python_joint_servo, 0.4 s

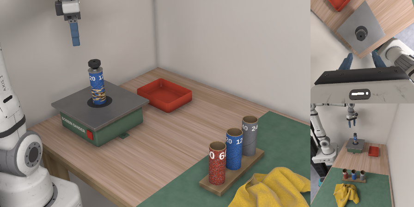R joints -5 -8 104 1 84 57, 414 34 321, -1 1 -100, -79 -61 0, 60. Torso joints 378. Camera -553 -755 773, 76 42 -50, 45 -89 -6
arm.servo_j([-0.089, -0.132, 1.818, 0.010, 1.461, 0.999])
arm.gripper.move(0.060)
torso.move(0.378)

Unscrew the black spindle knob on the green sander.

arm.servo_j([-0.004, -0.067, 1.835, 0.002, 1.370, 1.325])
